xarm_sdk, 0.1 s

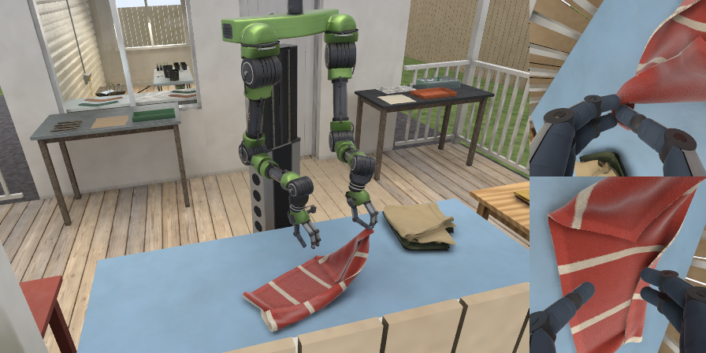R 376 -250 946, 50 0 -87, 87 0 50, 50, tips 0 -34 146, 12 33 147, -12 32 147. L 515 -72 1017, 58 -5 -81, -79 -28 -55, 0, tips 0 6 142, 12 -6 144, -12 -6 145. Base. Camera 1222 -1116 1857, -70 55 -45, 63 78 -4
right.set_servo_cartesian([375.8, -250.2, 945.8, 150.3, 0.0, 90.3])
right.set_gripper_position(336)
right.move_thumb(0.0, -34.2, 145.8)
right.move_index(11.5, 33.1, 147.0)
right.move_middle(-11.5, 32.3, 147.0)
left.set_servo_cartesian([515.2, -71.8, 1016.7, -146.1, -11.7, -78.4])
left.set_gripper_position(0)
left.move_thumb(0.0, 6.1, 142.0)
left.move_index(11.5, -6.2, 144.4)
left.move_middle(-11.5, -6.3, 144.5)
base.move(0.0, 0.0, 0.0)

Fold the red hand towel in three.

right.set_servo_cartesian([375.7, -250.2, 945.9, 150.3, 0.0, 90.3])
right.set_gripper_position(338)
right.move_thumb(0.0, -34.5, 145.8)
right.move_index(11.5, 33.5, 147.0)
right.move_middle(-11.5, 32.1, 147.0)
left.set_servo_cartesian([514.2, -77.1, 1017.1, -146.1, -11.8, -78.5])
left.set_gripper_position(3)
left.move_thumb(0.0, -11.8, 132.0)
left.move_index(11.5, 7.3, 137.3)
left.move_middle(-11.5, 7.8, 137.6)
base.move(0.3, 1.6, 0.1)
